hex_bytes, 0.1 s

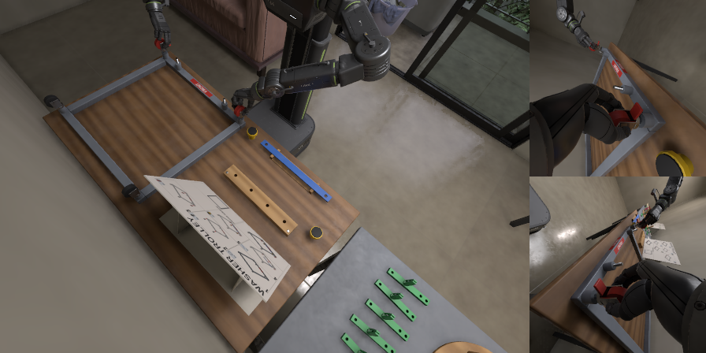R -376 778 1016, -28 92 -29, 69 -2 -72, 22, tips 12 21 104, 20 56 105, 5 56 105, -8 36 47, -18 35 43. L -28 777 675, -28 92 -29, 75 2 -66, 22, tips 13 -21 104, 20 -55 105, 5 -55 105, -9 -36 47, -19 -35 42. Base. Camera 1671, 8 89 45, 100 -8 0

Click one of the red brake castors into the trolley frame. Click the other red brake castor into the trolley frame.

8107FF823800800800E9A80080080080080080080080080080080080080080080080F801823800800800EA3800800800800800800800800800800800800800800800800800800
